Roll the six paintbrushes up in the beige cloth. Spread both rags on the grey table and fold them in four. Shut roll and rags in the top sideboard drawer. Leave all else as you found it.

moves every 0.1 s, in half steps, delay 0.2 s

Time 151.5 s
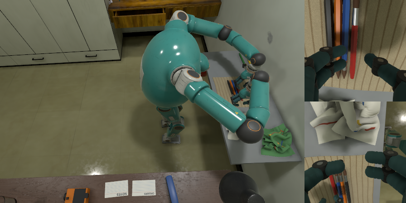C558 R619719379499600500400499499026t500477629i512521631m488521630e585657312 L640737426500600500600500506026t500522645i512479647m488479646e612685495

L525498566
L527500570
L527500572
L527500572
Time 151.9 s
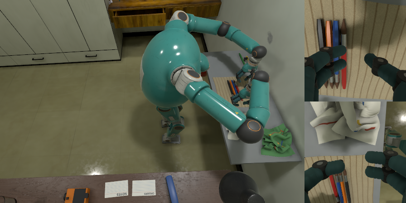C558 R619719379500600500400500499026t500477629i512521631m488521630e585657312 L645736438500600500600500505026t500522645i512479647m488479646e611685505

L529500572
L529502574500502498500
L527502572
L527500572
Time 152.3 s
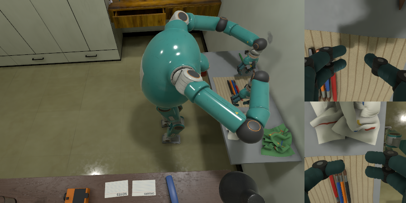C558 R619719379500600500400500499026t500477629i512521631m488521630e585657312 L651736455499600500600501505026t500522645i512479647m488479646e609683517

L527500572
L527500570
L525502568
L525502566
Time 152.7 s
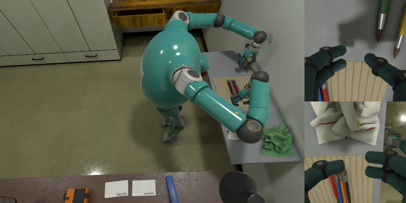C558 R619719379500600500400500499026t500477629i512521631m488521630e585657312 L657736471500600500600500505026t500522645i512479647m488479646e606682526

L523506562
L523510556
L521516550
L517526542
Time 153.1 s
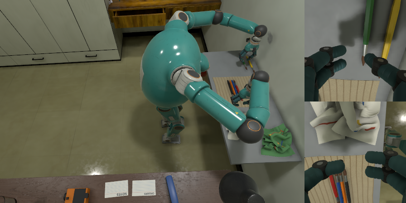C558 R619719379500600500400500499026t500477629i512521631m488521630e585657312 L662737485500600500600500505026t500522645i512479647m488479646e604681532

L513534534
L508522520
L504506506
hold
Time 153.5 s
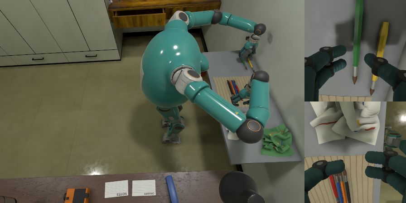C558 R619719379499600500400499499026t500477629i512521631m488521630e585657312 L666742495499600500600501505026t500522645i512479647m488479646e602682534

hold
L498510498500502498500
L498522498
L500526500502502500500
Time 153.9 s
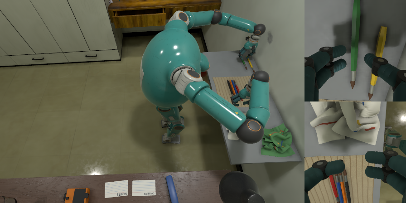C558 R619719379500600500400500499026t500477629i512521631m488521630e585657312 L667743496500600500600500504026t500522645i512479647m488479646e602682534

L500522500
L500514500
hold
hold
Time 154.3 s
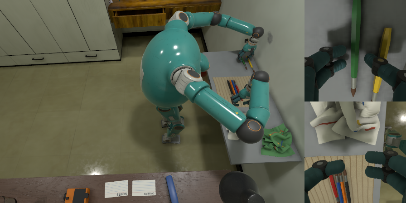C558 R619719379499600500400499499026t500477629i512521631m488521630e585657312 L666748496500600501600500503026t500522645i512479647m488479646e602684534

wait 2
L500502498
L500504500
L500506500
L500504500
L500504500
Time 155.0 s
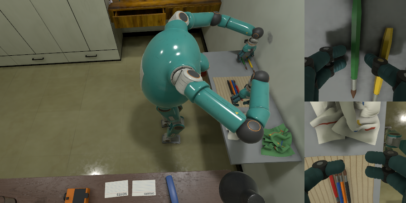C558 R619719379499600500400499499026t500477629i512521631m488521630e585657312 L666749496500600501600500503026t500522645i512479647m488479646e602685534

L500504500
L500506500
L500500500
hold
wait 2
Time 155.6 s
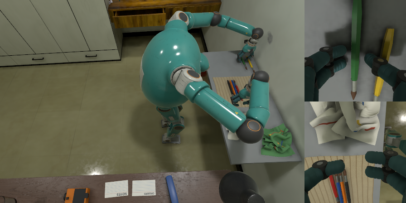C558 R619719379499600500400499499026t500477629i512521631m488521630e585657312 L666749496500600501600500503026t500522645i512479646m488479646e602685533

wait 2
Lt500495500i500505500m500504500
hold
Lt500495500i500505500m500504500
Lt500495500i500505500m500504500
Lt500495500i500505500m500504500
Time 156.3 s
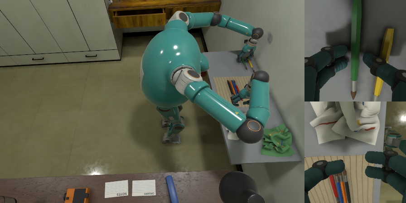C558 R619719379500600500400500499026t500477629i512521631m488521630e585657312 L666749496500600501600500503020t500519645i512482647m488482646e602685533

Lt500495500i500505500m500504500
Lt500495500i500505500m500504500
Lt500500499i500500499m500502500
Lt500496498i500503499m500502499
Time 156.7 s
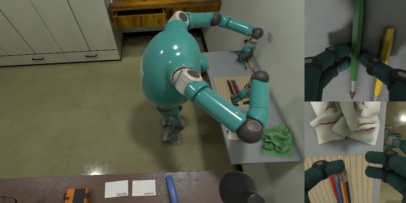C558 R619719379500600500400500499026t500477629i512521631m488521630e585657312 L666749496500600501600500503011t500514646i512486647m488486646e602685533

Lt500494497i500505498m500504498
L500502500
Lm500503499
hold
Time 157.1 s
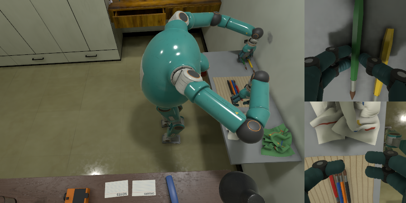C558 R619719379500600500400500499026t500477629i512521631m488521630e585657312 L666749496500600501600500503009t500513645i512487647m488487646e602685533

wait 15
L500500500
hold
hold
L500492500
L500486500
L502480500
L500480498
L492472490
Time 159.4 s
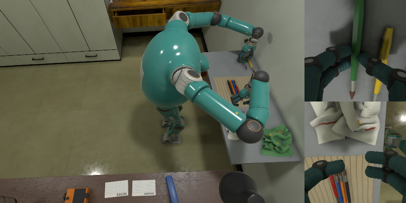C558 R619719379500600500400500499026t500477629i512521631m488521630e585657312 L666748496500600501600500503009t500513645i512487647m488486646e602684534

L482466480
L479468468498500500500
L475478460
L473486452
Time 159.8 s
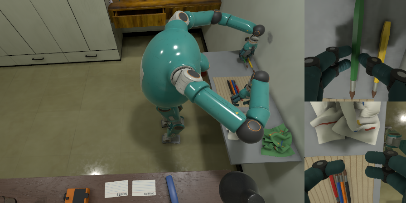C558 R619719379500600500400500499026t500477629i512521631m488521630e585657312 L665742493500600501600500503009t500513645i512487647m488486646e602682535

L469490445
L467494441
L467496439
L465498437
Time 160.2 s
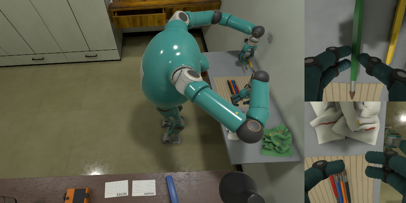C558 R619719379499600500400499499026t500477629i512521631m488521630e585657312 L659738483501600500600499503009t500513645i512487647m488486646e603681534

L463500435
L463500435
L463498435
L463498433
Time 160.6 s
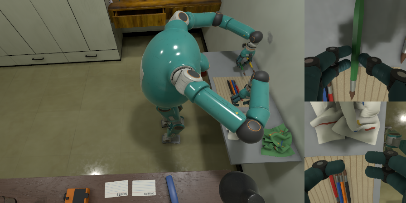C558 R619719379499600500400499499026t500477629i512521631m488521630e585657312 L651737469501600500600499503009t500513645i512487647m488486646e605683529

L463498433500500502500
L465498433
L465498433
L465500437
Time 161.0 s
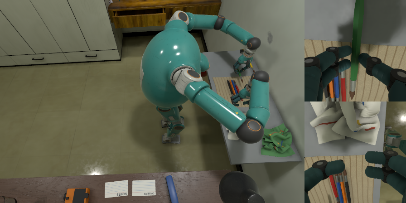C558 R619719379499600500400499499026t500477629i512521631m488521630e585657312 L643737455501600500600499503009t500513645i512487647m488486646e607685521

L465500439
L467500441
L471504446
L475512454m500504498
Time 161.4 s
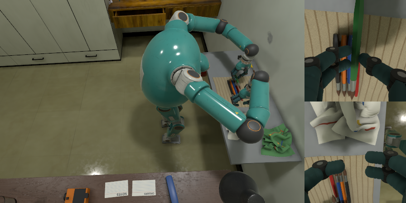C558 R619719379499600500400499499026t500477629i512521631m488521630e585657312 L635737440500600500600500503009t500513645i512487647m488486646e610686511

L481520462
L488530472
L492538482
L496526494
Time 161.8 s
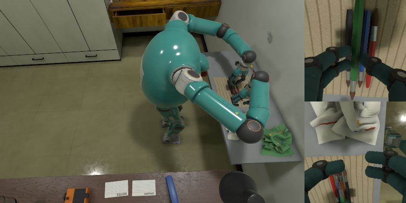C558 R619719379499600500400499499026t500477629i512521631m488521630e585657312 L630739430501600500600499503009t500513645i512487647m488487646e611688503

hold
L502500500
hold
hold
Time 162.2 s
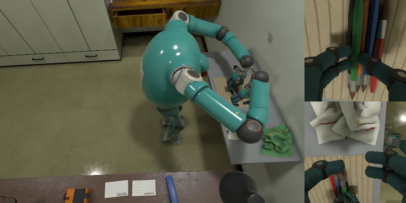C558 R619719379500600500400500499026t500477629i512521631m488521630e585657312 L629744428501600500600499503009t500513645i512487647m488487646e610690501

L500502500
L500504500
L498506500500498502500
L498506498
L500504498
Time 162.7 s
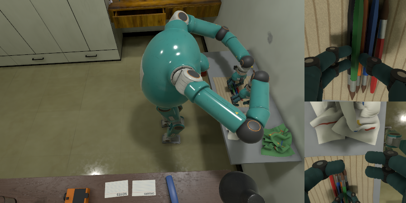C558 R619719379499600500400499499026t500477629i512521631m488521630e585657312 L629745428501600500600499503009t500513645i512487647m488487646e610691501

hold
hold
Lt500496499i500503499m500502499
Lt500499500i500501500m500501500
Lt500501500i500499500m500499500
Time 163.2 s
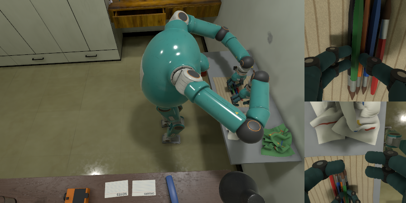C558 R619719379499600500400499499026t500477629i512521631m488521630e585657312 L629746427500600500600500504009t500513645i512487647m488487646e610691500

Lt500502500i500498500m500498500
Lt500503500i500496500m500496500
Lt500504500i500496500
Lt500504500m500498500
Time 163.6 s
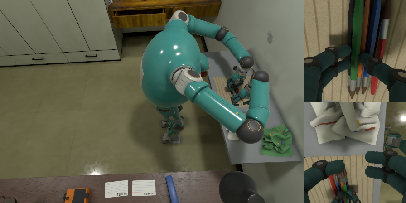C558 R619719379499600500400499499026t500477629i512521631m488521630e585657312 L628746427500600500600500504013t500515646i512486647m488485646e610691500

Li500498500
Lm500499501
hold
hold
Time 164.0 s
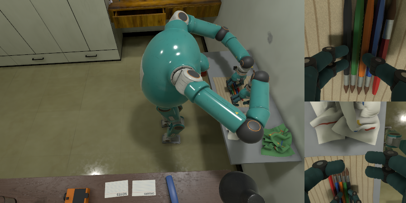C558 R619719379499600500400499499026t500477629i512521631m488521630e585657312 L629746427500600500600500504020t500519646i512482647m488483646e610691500

hold
hold
hold
hold
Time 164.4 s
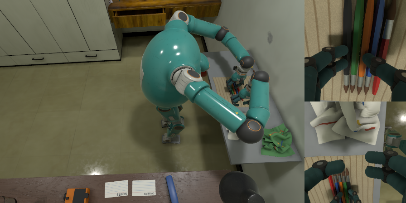C558 R619719379499600500400499499026t500477629i512521631m488521630e585657312 L629746427500600500600500504021t500519646i512482647m488482647e610691500

hold
L500478502
L502458504e506486502
L510456512500500498500e504484508
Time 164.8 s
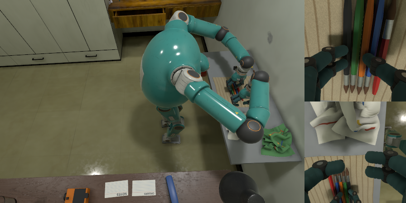C558 R619719379499600500400499499026t500477629i512521631m488521630e585657312 L628745427500600500600500504021t500519646i512482647m488482647e610691500

L516470524500500496500
L523478534500500496500
L529488542500500496500
L537492551500500492500
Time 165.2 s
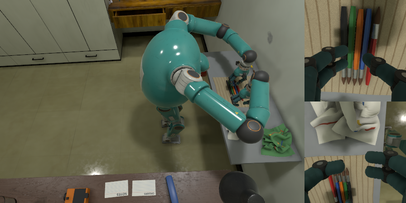C558 R619719379500600500400500499026t500477629i512521631m488521630e585657312 L631737431502600500600498504021t500519646i512482647m488482647e610688503

L539498557500500492500
L541500559502500492500
L543500559502500492500
L545500561500500492500
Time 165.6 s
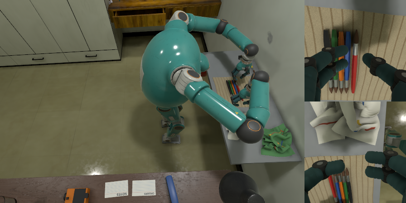C558 R619719379499600500400499499026t500477629i512521631m488521630e585657312 L639736443507600500600493504021t500519646i512482647m488482647e610686512

L545500563500500490500
L543500563500500490500
L543500561500500492500
L545500561500500492500
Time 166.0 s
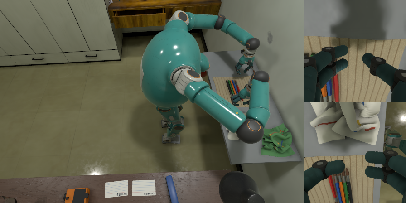C558 R619719379499600500400499499026t500477629i512521631m488521630e585657312 L649736456513599500599487504021t500520646i512482647m488482647e607684521

L545498561500500490500
L543498559500500490500
L541500557500500492500
L539504555500500494500
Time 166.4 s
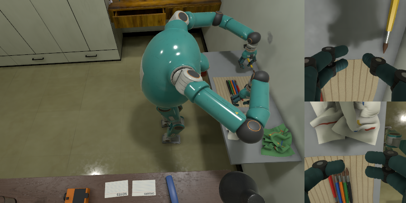C558 R619719379499600500400499499026t500477629i512521631m488521630e585657312 L659735470520598500598481504021t500520646i512482647m488482647e604682530

L537506551500500494500
L537510545502500494500
L535516539502500494500
L534526531
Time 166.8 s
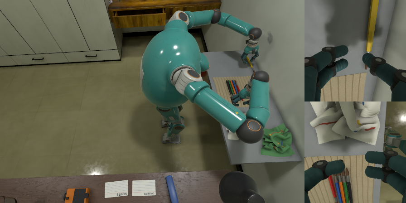C558 R619719379499600500400499499026t500477629i512521631m488521630e585657312 L668736481524597500597476504021t500520646i512482647m488482647e602681535

L528532522500498498500
L516522510
hold
hold
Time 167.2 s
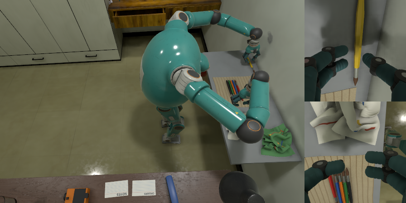C558 R619719379499600500400499499026t500477629i512521631m488521630e585657312 L674742487526597501597474504021t500520646i512482647m488482647e601683535

L500500500
hold
L502506500
L504512500
L506514502498500500500
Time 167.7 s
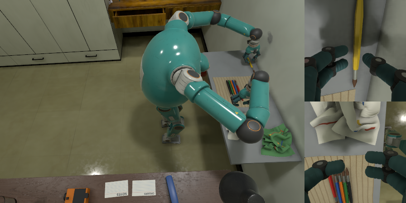C558 R619719379500600500400500499026t500477629i512521631m488521630e585657312 L675742487526597501596474504021t500520646i512482647m488482647e601683535

L506514502
L506514500
L504514498
L502508498
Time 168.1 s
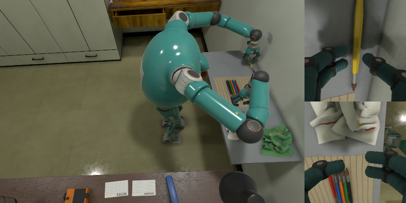C558 R619719379499600500400499499026t500477629i512521631m488521630e585657312 L676745488526597500596474504021t500520646i512482647m488482647e601684534

hold
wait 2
L500502500
L502504500
L502504500
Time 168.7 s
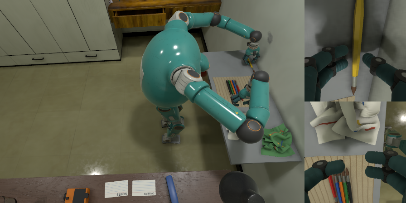C558 R619719379499600500400499499026t500477629i512521631m488521630e585657312 L676747487526597500596474504021t500520646i512482647m488482647e602685533

L500504500
L500506500
L500506500
L500504502
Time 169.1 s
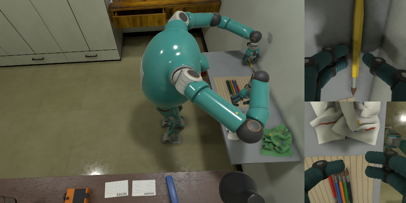C558 R619719379499600500400499499026t500477629i512521631m488521630e585657312 L676748487526597500596474504021t500520646i512482647m488482647e602686533

L500504502
L500506500
L500500500
hold
Lm500499500
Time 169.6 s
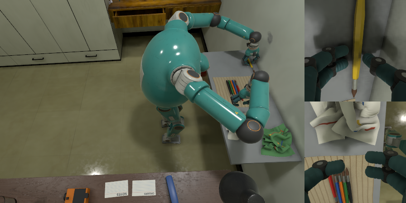C558 R619719379500600500400500499026t500477629i512521631m488521630e585657312 L676749487526597500596474504020t500520646i512482646m488482647e602686533

hold
Li500498500
hold
Lt500498500i500501500m500502500
Lt500494500i500504500m500506500
hold
Lt500494500i500505500m500506500
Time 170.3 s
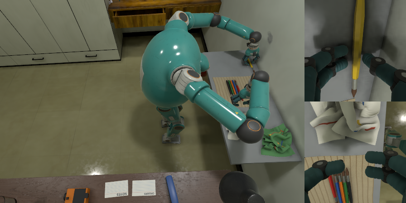C558 R619719379499600500400499499026t500477629i512521631m488521630e585657312 L676748487526597500596474504019t500519646i512482646m488482647e602686533

Lt500494500i500505500m500506500
Lt500500499i500505500m500506500
Li500505500m500501499
L500502500t500501499i500505500
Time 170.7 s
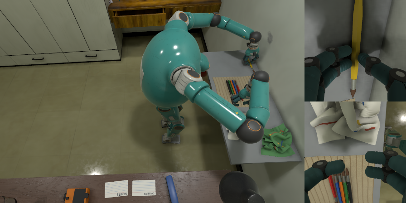C558 R619719379500600500400500499026t500477629i512521631m488521630e585657312 L676748487526597500596474504007t500512646i512487647m488488647e602686533

Li500505500
L500502500t500497499i500501499m500503499
Lt500494498i500502498m500506499
L502504500
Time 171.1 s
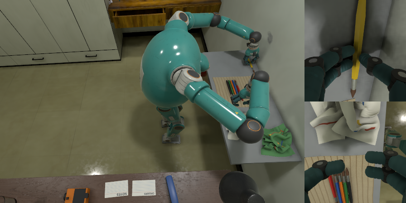C558 R619719379499600500400499499026t500477629i512521631m488521630e585657312 L676748487526597500596474504007t500514645i512491647m488489646e602686533

Lm500504499
hold
hold
L500502500
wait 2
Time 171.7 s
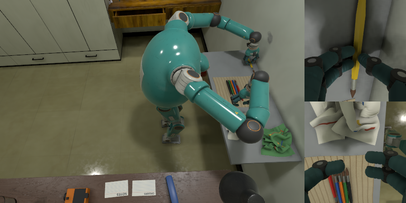C558 R619719379499600500400499499026t500477629i512521631m488521630e585657312 L676749487526597500596474504004t500513645i512491646m488491646e602686533

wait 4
L500500500
hold
L500502500
hold
Lt500496499i500501500m500505498
hold
hold
L492502500
L486502500
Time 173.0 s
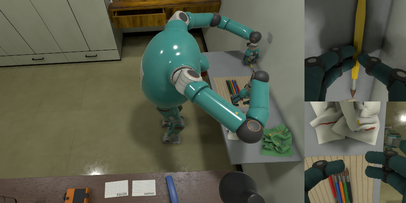C558 R619719379500600500400500499026t500477629i512521631m488521630e585657312 L676748487526596500596474504004t500512645i512491646m488492646e602686533

L482502502i500502499
L480504502
L482504500t500498499i500502499m500501500
L482506500
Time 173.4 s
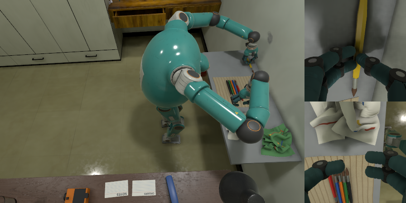C558 R619719379499600500400499499026t500477629i512521631m488521630e585657312 L674748487527596500596473504000t500510644i512493645m488495645e600686535

L480506500
Li500501500
L494508502
hold
